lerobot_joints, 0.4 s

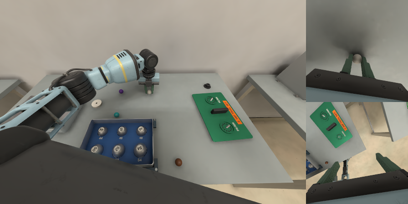R joints 14 121 35 104 -56 99 -150, 410 -402 1150, 0 0 -100, 0 -100 0, 110. L joints 103 20 -75 66 73 -93 57, 623 151 839, 0 1 -100, 24 -97 -1, 26. Torso joints 390. Base. Camera 194 19 1287, 61 15 -78, 25 -97 0
{"right_j1.pos": 14.1, "right_j2.pos": 120.6, "right_j3.pos": 35.2, "right_j4.pos": 103.7, "right_j5.pos": -56.4, "right_j6.pos": 99.0, "right_j7.pos": -150.3, "right_grip.pos": 100, "left_j1.pos": 102.8, "left_j2.pos": 20.2, "left_j3.pos": -75.2, "left_j4.pos": 65.6, "left_j5.pos": 73.0, "left_j6.pos": -92.8, "left_j7.pos": 57.0, "left_grip.pos": 23, "t1.pos": 389.8, "forward.pos": 0.0, "left.pos": 0.0, "turn_left.pos": 0.0}

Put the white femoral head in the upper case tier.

{"right_j1.pos": 14.1, "right_j2.pos": 120.7, "right_j3.pos": 35.2, "right_j4.pos": 103.7, "right_j5.pos": -56.3, "right_j6.pos": 99.0, "right_j7.pos": -150.2, "right_grip.pos": 100, "left_j1.pos": 106.4, "left_j2.pos": 27.6, "left_j3.pos": -73.7, "left_j4.pos": 76.0, "left_j5.pos": 77.1, "left_j6.pos": -98.1, "left_j7.pos": 59.8, "left_grip.pos": 0, "t1.pos": 390.0, "forward.pos": 0.1, "left.pos": -0.2, "turn_left.pos": 0.0}
